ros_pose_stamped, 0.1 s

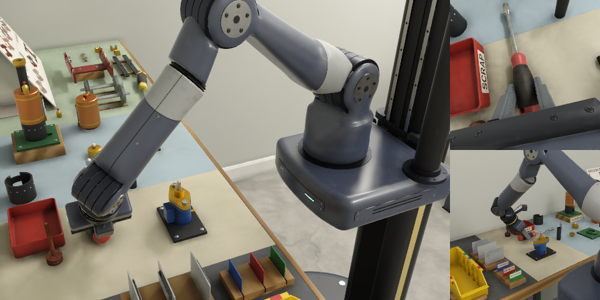R 593 -33 881, -1 -60 -80, -100 0 1, 33. Base. Camera 667 758 1519, -35 -78 -52, -91 40 0
pose: {position: {x: 0.5927, y: -0.0333, z: 0.8807}, orientation: {x: 0.674, y: -0.669, z: 0.220, w: 0.225}}
gripper: {position: 0.0327}
base: {forward: 0.0000, left: 0.0000, turn_left: 0.000}

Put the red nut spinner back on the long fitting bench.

pose: {position: {x: 0.5929, y: -0.0337, z: 0.8762}, orientation: {x: 0.675, y: -0.669, z: 0.218, w: 0.223}}
gripper: {position: 0.0497}
base: {forward: -0.0001, left: 0.0000, turn_left: 0.000}
